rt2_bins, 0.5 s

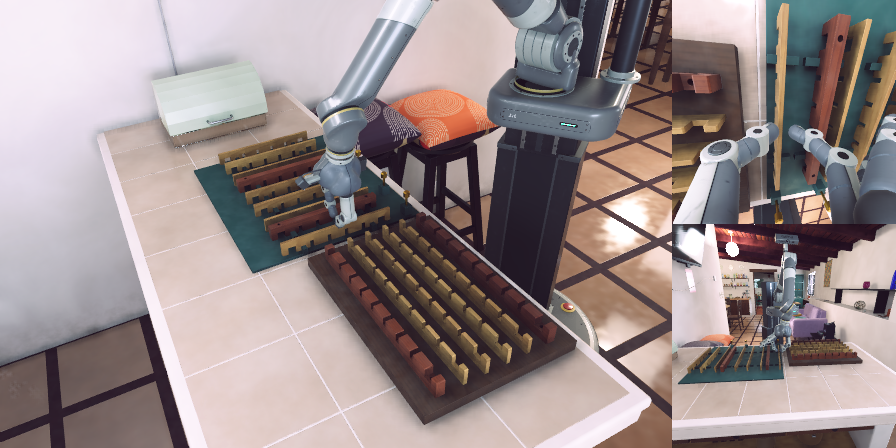R 495 -330 73, -11 -18 -98, -53 -82 21, 12, tips 0 -19 176, 30 124 158, 0 16 178, -30 121 160. Base. Camera 1379 244 794, -68 -45 -58, -51 86 -6

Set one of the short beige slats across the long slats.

0 130 127 110 128 128 128 234 128 128 128 128 128 128 128 128 128 128 129 127 128 128 128
